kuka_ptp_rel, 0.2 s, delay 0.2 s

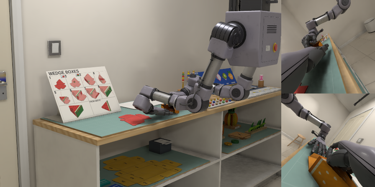R joints 14 -3 90 66 -82 -73, 504 -29 836, 13 56 -82, 19 79 58, 0, tips 33 80 92, 26 110 121, 5 40 63, -11 37 59, -27 36 54. L joints 16 2 82 60 -95 -83, 469 108 770, 0 -35 -94, 0 94 -35, 28, tips 56 -104 74, 30 -143 98, 5 -151 104, -20 -142 100, -44 -122 85. Torso joints 453. Base. Camera -735 1781 1297, 62 -77 -17, -78 -63 0

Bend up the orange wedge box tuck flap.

R: PTP_REL {A1 0.02, A2 -0.18, A3 0.03, A4 -0.15, A5 0.00, A6 0.05}
R: SET_thumb({thumb_x 0.1, thumb_y -1.0, thumb_z 1.1})
L: PTP_REL {A1 0.25, A2 -0.39, A3 -0.05, A4 -0.40, A5 -0.06, A6 0.20}
L: GRIP(28.7)
L: SET_index({index_x -0.2, index_y 2.9, index_z 3.2})
L: SET_middle({middle_x 0.0, middle_y -1.0, middle_z -0.6})
